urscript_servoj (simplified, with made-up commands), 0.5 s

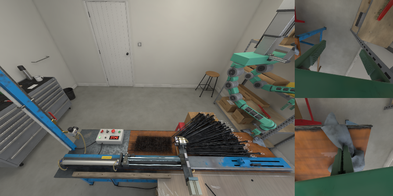R joints -5 15 20 52 147 105 154, 538 -193 718, 1 -1 -100, 4 100 -1, 2. L joints 0 -27 85 58 113 155 102, 441 238 974, 0 0 -100, 20 98 0, 104. Torso joints 303. Base. Camera 804 -1528 1782, -74 20 -64, 25 97 1
right: servoj([-0.0874, 0.2533, 0.3551, 0.9081, 2.5580, 1.8271, 2.6927])
right: rq_move(250)
left: servoj([0.0072, -0.4699, 1.4777, 1.0118, 1.9805, 2.7114, 1.7745])
left: rq_move(0)
set_torso([0.303])
set_base([0.000, 0.000, 0.0000])

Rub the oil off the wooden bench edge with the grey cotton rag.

right: servoj([-0.0701, 0.2491, 0.3451, 0.9056, 2.5693, 1.8132, 2.6796])
right: rq_move(255)
left: servoj([0.0036, -0.4760, 1.4791, 1.0162, 1.9809, 2.7144, 1.7767])
set_base([0.000, 0.000, 0.0009])
